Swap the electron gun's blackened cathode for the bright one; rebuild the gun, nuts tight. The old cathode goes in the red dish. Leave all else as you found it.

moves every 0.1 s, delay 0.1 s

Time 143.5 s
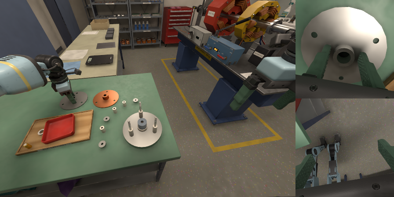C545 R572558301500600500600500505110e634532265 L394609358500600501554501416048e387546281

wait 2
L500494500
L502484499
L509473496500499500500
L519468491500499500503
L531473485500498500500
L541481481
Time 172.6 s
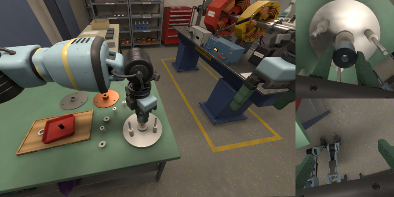C545 R572558301500600500600500505110e634532265 L493589315500600500564500423037e418529295

hold
L500499500
L500500500
L501504500
L501509500
L500512500
L500513500
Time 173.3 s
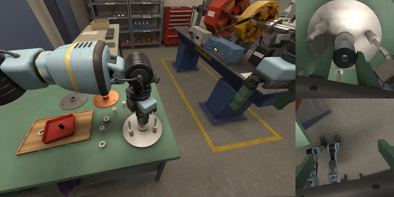C545 R572558301500600500600500505110e634532265 L493591315500600501564500423037e418531295

L500512500
L500510500
L500509500
L500510500
L500507500
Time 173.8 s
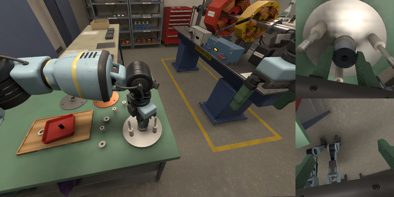C545 R572558301500600500600500505110e634532265 L493598315500600501564500423037e419535296

hold
hold
L500500499500500500514
hold
L500500500
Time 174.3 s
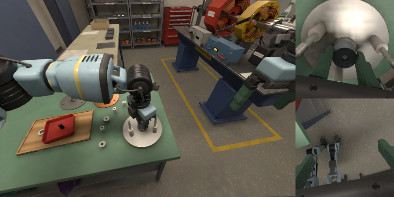C545 R572558301500600500600500505110e634532265 L493600315500600501564500423050e419535296

hold
hold
hold
L500491500
L500481500
L500466500500501500500e500480497
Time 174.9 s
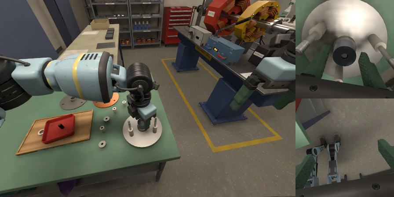C545 R572558301500600500600500505110e634532265 L493597315500600501564500423051e419534296

L499456501e498474495
L495459503500501500500
L487471506500501500497
L473486513500501500500
L460496519500502500500
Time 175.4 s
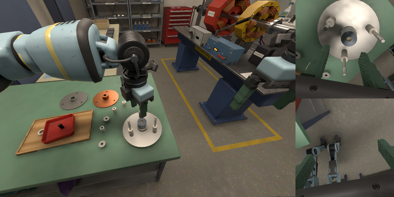C545 R572558301500600500600500505110e634532265 L489578316500600501562500422051e416524293

L452501522
L450502523500501501500
L450504523500501501500
L450507523500502500500
L451511523e473507486
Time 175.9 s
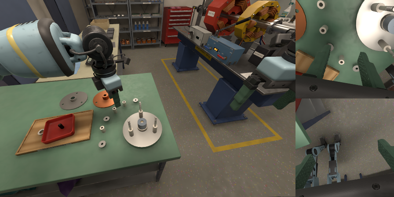C545 R572557301500600500600500505110e634532265 L460580329500600500560500420048e396529285

L452514522500501500500
L452514523501502501500
L452514523
L452514522500501500500
L452515522500501500500
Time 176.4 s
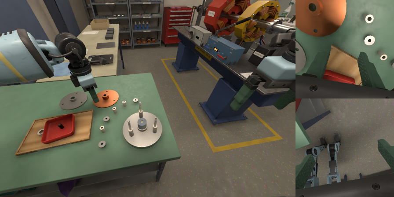C545 R572557301500600500600500505110e634532265 L433587340500600500557500418048e386534279

L452515522500502500500
L452515522
L452514523501501501500e498505499
L452515523501502501500
L454514522
